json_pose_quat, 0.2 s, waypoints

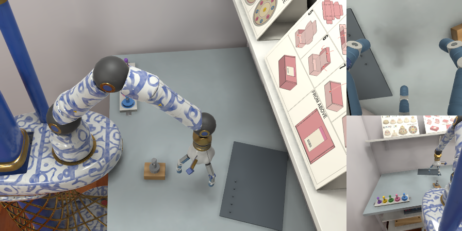R 505 -128 106, 0 0 -100, -46 89 0, 123, tips 0 -68 147, 61 35 147, -60 35 147. Base. Camera 337 -819 1220, 7 65 -76, 99 -10 0
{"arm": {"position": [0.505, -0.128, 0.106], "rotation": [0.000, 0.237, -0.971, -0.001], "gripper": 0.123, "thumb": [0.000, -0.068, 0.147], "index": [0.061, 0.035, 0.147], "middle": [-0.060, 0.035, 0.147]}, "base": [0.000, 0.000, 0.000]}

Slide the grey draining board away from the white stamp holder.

{"arm": {"position": [0.517, -0.129, 0.102], "rotation": [0.000, 0.225, -0.974, -0.001], "gripper": 0.107, "thumb": [0.000, -0.063, 0.147], "index": [0.052, 0.029, 0.147], "middle": [-0.050, 0.030, 0.147]}}
